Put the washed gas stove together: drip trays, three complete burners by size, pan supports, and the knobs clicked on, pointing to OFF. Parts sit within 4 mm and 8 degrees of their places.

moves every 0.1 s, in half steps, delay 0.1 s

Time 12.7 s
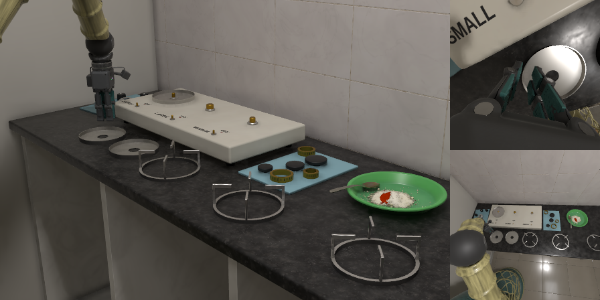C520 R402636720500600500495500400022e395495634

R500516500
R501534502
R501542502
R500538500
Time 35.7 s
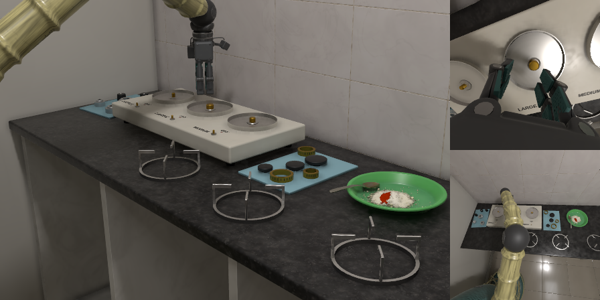C520 R480614718501600500508500400054e428515617

R409500566e465490548
R410500567e463492549
R413498565e463492549
R410498565e460494550
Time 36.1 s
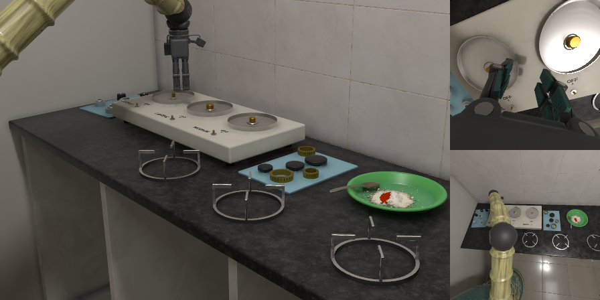C520 R461614732501600500508500400054e420512627

R410500565e460498550
R410504565e461502552
R411506566
R411510566500498500500
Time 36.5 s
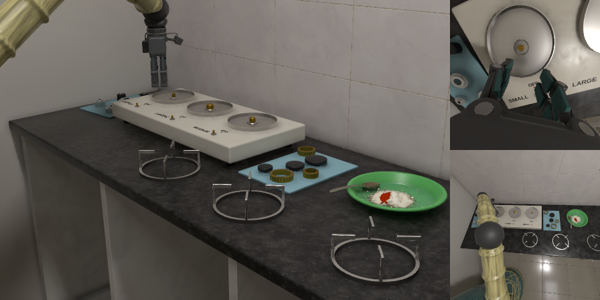C520 R444614745501600500508500400054e411511638

R411512566
R412514564e461516552
R410516565
R414516563
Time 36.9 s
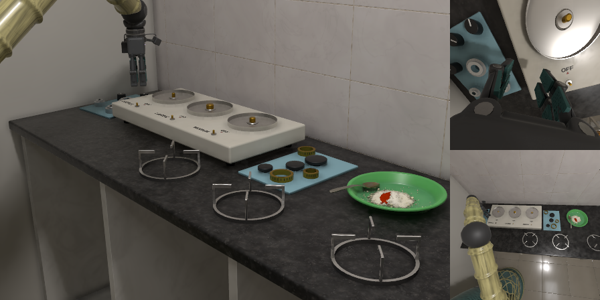C520 R425617759501600499509499400054e401513651

R410520565
R412526564e458530556
R415532562
R418536563501498502500
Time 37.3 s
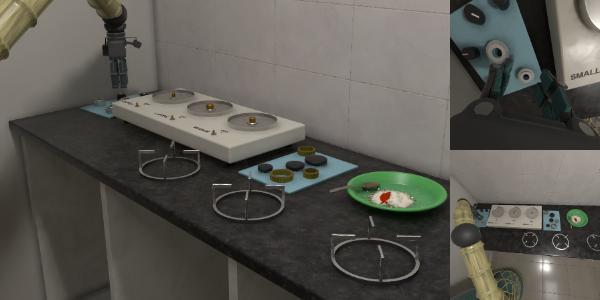C520 R404622775501600499509499400054e391518663

R417536561
R421534559
R437528547
R458518531e480526525
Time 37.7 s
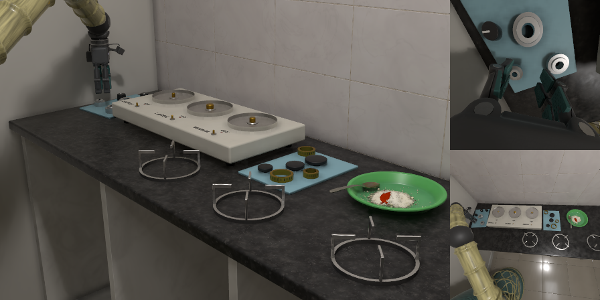C520 R386630788500600499510499400054e381527675

R480508514
R495502503
hold
hold
hold
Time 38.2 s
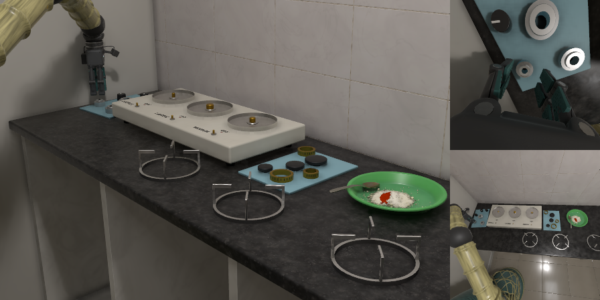C520 R383631791500600500510500400054e378531679

hold
hold
R502500499
hold
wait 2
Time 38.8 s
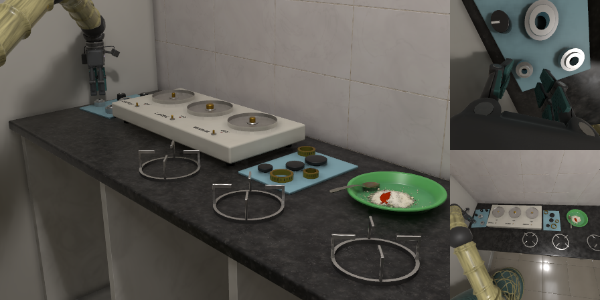C520 R383632791500600500510500400054e378531679

R498510501
R498522501
R498536501
R500542500
R500538500
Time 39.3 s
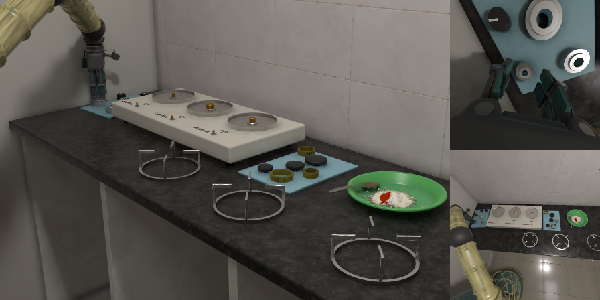C520 R383636791500600500510500400054e378533680

R501528502
R500514500
hold
hold
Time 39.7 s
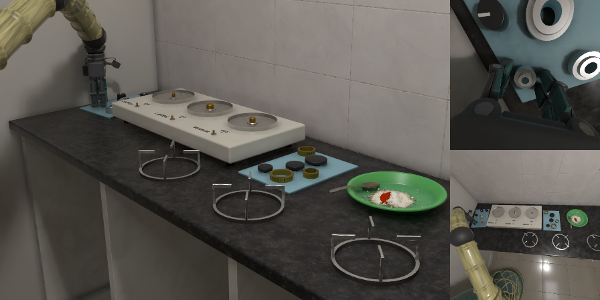C520 R383642791500600500510500400054e378536681

R500500500500500500476
hold
hold
hold
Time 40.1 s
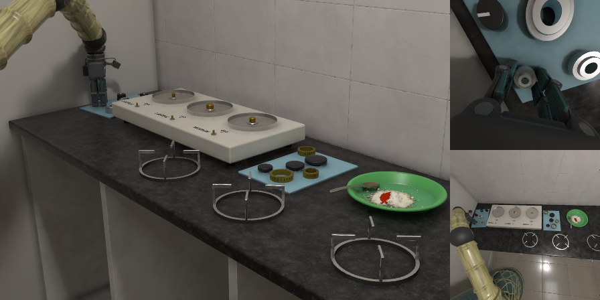C520 R383642791500600500510500400037e378536681

R500496500
R500478500
R507458496
R533444481e522468474
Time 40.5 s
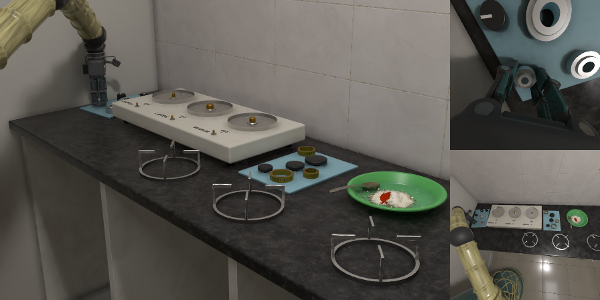C520 R383640791500600500510500400036e378535681

R564442466e542462460
R587446455e551462453
R592456452e551468453
R592458452e550472454
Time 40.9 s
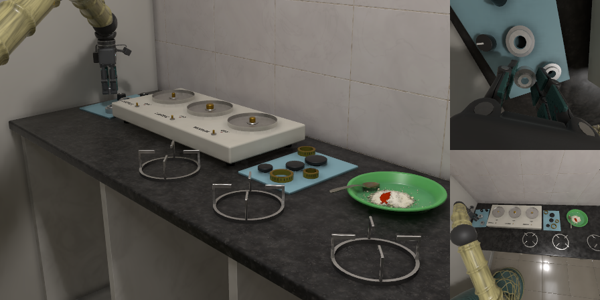C520 R397628783500600500509500400036e385528673

R592460452e548474454
R595460453e547478453
R595462453e545482454
R591470450e544486456
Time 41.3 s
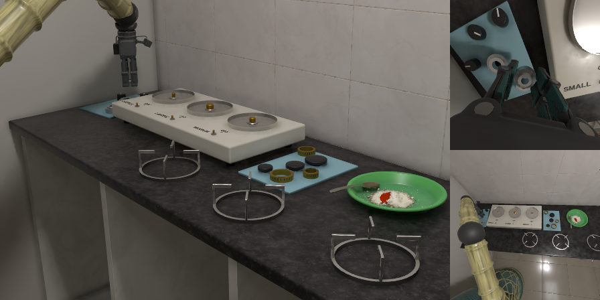C520 R417620773500600500510500400036e396522663

R596476450e546490455
R598484449e547496457
R599492448e546502460
R598498449e545506461
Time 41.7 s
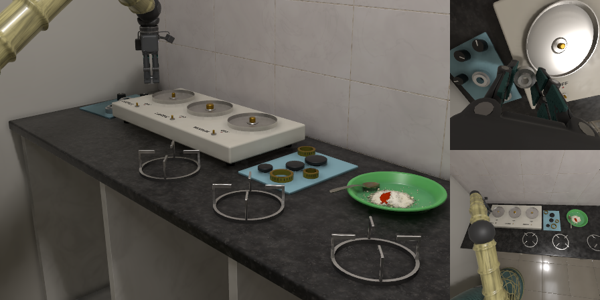C520 R438615762500600500510500400036e406520653

R592498452e542510465
R573498463e533508472
R551498476
R525500488
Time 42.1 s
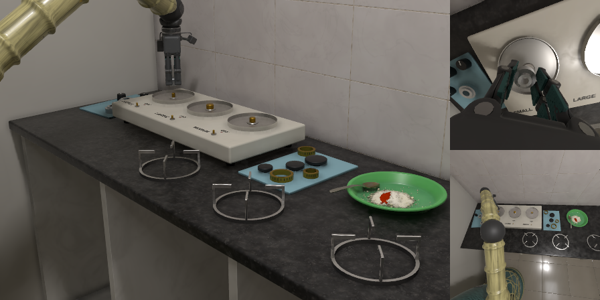C520 R456615753500600500510500400036e415522646

hold
hold
hold
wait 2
R497498502
